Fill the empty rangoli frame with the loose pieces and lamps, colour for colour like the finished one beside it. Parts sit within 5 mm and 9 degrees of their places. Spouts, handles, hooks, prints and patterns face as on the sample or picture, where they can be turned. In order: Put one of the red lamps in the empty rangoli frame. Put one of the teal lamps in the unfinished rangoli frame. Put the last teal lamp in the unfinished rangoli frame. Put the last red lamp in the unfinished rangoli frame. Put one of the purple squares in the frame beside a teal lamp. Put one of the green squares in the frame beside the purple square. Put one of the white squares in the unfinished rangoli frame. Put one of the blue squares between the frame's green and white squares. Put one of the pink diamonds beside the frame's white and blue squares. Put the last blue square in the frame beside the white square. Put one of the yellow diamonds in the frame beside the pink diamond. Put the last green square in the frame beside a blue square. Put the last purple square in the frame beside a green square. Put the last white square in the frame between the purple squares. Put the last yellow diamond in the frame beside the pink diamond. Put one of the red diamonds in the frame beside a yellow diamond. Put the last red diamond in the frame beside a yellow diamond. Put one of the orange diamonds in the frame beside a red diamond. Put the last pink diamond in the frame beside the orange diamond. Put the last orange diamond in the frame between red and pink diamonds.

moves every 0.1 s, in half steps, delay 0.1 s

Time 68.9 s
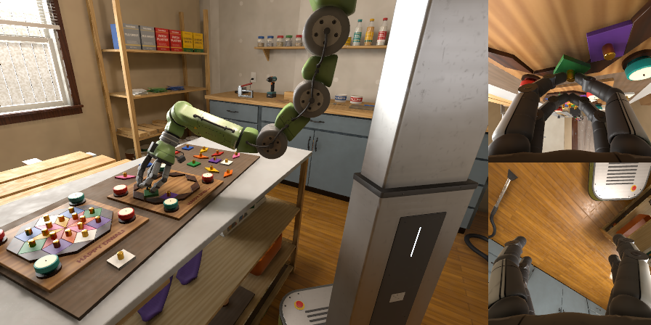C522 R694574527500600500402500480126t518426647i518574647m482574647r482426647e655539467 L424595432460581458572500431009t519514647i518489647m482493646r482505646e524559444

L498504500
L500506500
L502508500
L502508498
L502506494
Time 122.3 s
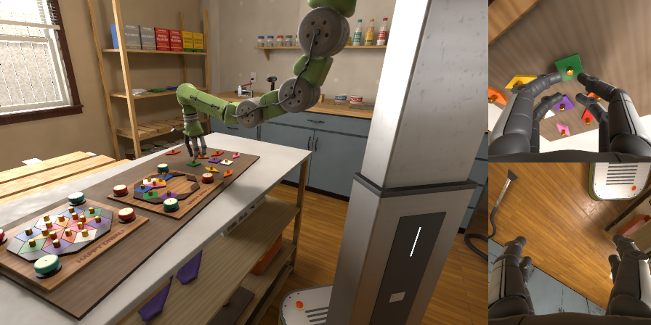C522 R694574527500600500402500480126t518426647i518574647m482574647r482426647e655539467 L451598512509599506443500582021t519518647i518481647m482482647r482518646e510542467

L502520498
L502512500
L502506498
hold
hold
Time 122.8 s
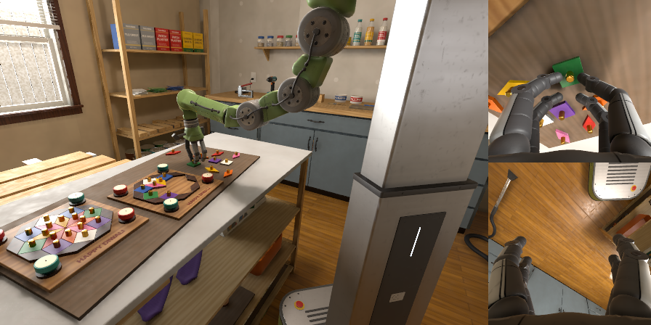C522 R694574527500600500402500480126t518426647i518574647m482574647r482426647e655539467 L451602512509599506443500582021t519518647i518481647m482482647r482518646e510543466

hold
Lt500495500i500505500m500505500r500495500
hold
Lt500495500i500505500m500506500r500495500
Lt500495500i500505500m500506500r500495500
Lt500495500i500505500m500506500r500495500
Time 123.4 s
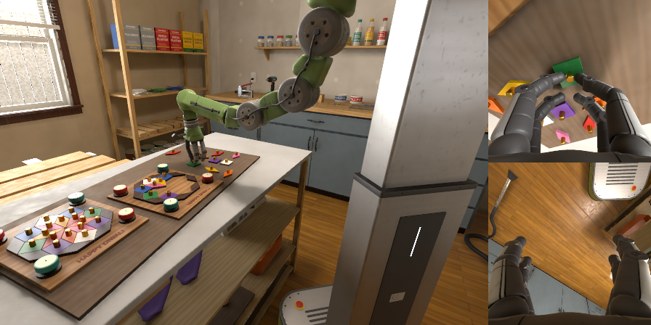C522 R694574527500600500402500480126t518426647i518574647m482574647r482426647e655539467 L451602512509599506443500582011t519513647i518486647m482488647r482513647e510543466

Lt500500499i500501500m500506500r500495500
Lt500501499m500506499r500495500
Lm500505500r500495500
Lt500497499i500505498m500502499r500498499
Lt500493498i500510496m500507496r500494496
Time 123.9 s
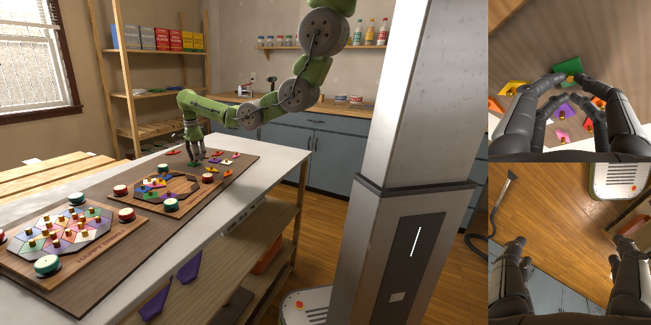C522 R694574527500600500402500480126t518426647i518574647m482574647r482426647e655539467 L451602512509599506443500582011t519514647i518486647m482494647r482508647e510543466

Lt500490497i500514495m500512494r500489494
Lt500490496i500515494m500512494r500488494
L500492500
L500484500
L502470496
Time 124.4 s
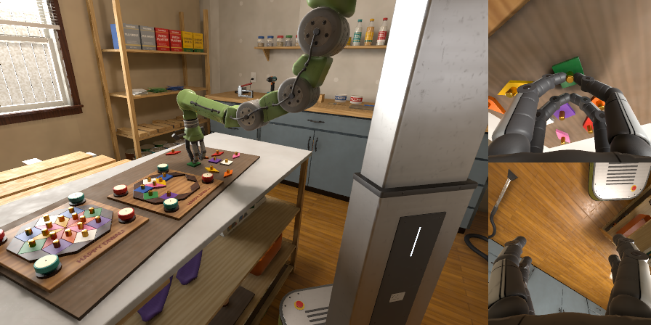C522 R694574527500600500402500480126t518426647i518574647m482574647r482426647e655539467 L450601512509599506443500582008t519512646i518488647m482495646r482507646e510543467

L501454488500502502500
L499448474500510500500
L498456452500518500500
L495472426500528500500
L494486406500536500500
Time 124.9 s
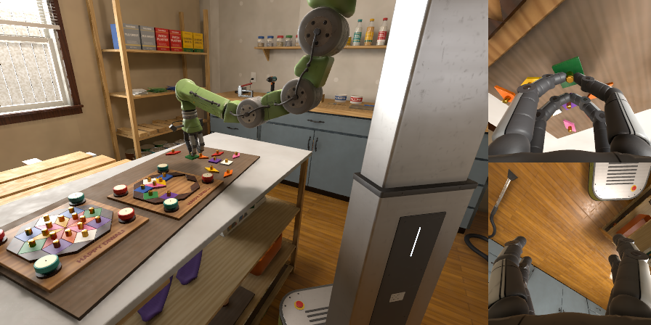C522 R694574528500600500402500480126t518426647i518574647m482574647r482426647e655539467 L450591505508600505451499587008t519512646i518488647m482495646r482507646e511540462

L491494394500540498500
L491498388498542498500
L489502392498542500500
L492508404498538500500
L493516426498528500500
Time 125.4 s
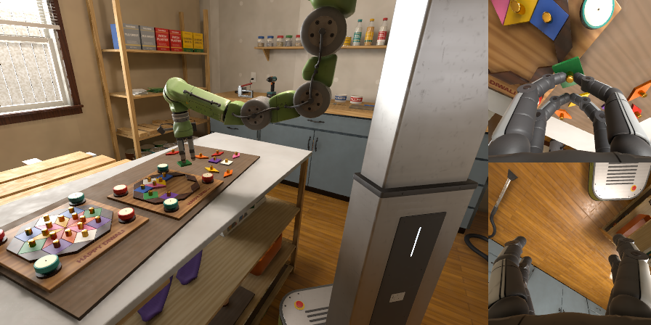C522 R694574527500600500402500480126t518426647i518574647m482574647r482426647e655539467 L447590475510599502489499599008t519512646i518488647m482495646r482507646e513539451

L496526450498520500500
L499526474500510500500
L500520490500504500500
L500512496
hold
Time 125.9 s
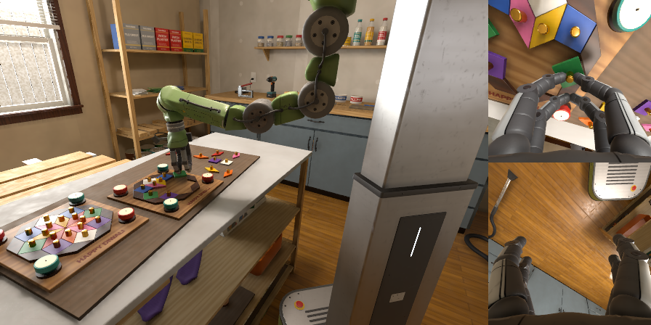C522 R694574527500600500402500480126t518426647i518574647m482574647r482426647e655539467 L446596468511599500499500600008t519512646i518488647m482495646r482507646e514541449

hold
hold
L502500500500504500500
L502502500500506500500
L502506500
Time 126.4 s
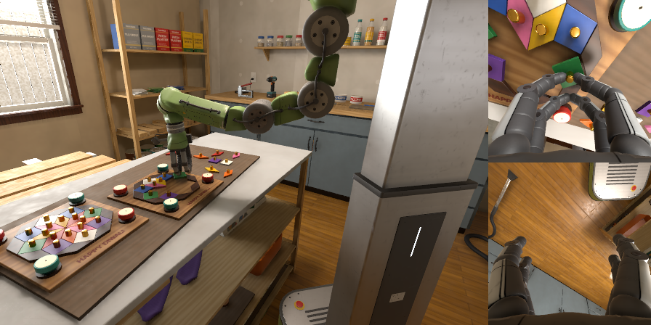C522 R694574527500600500402500480126t518426647i518574647m482574647r482426647e655539467 L446597468511599500501500600008t519512646i518488647m482495646r482507646e514541449

L502508498500502500500
L502508498
L502508498
L502506502
L502502504
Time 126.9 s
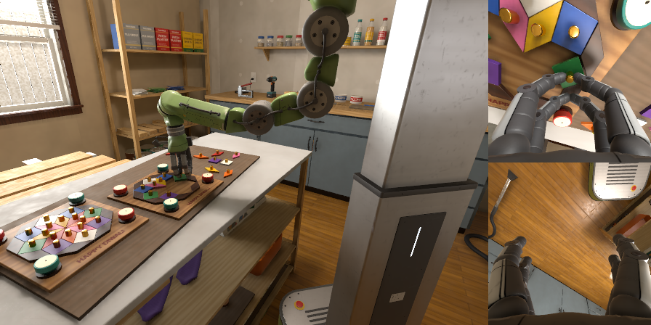C522 R694574527500600500402500480126t518426647i518574647m482574647r482426647e655539467 L446599468511599500502500600008t519512646i518488647m482495646r482507646e514542449

L504500504
hold
hold
Lt500493497i500511496m500509496r500491496
Lt500498499i500504499m500503499r500497499
Lt500501500i500499500m500499500r500501500
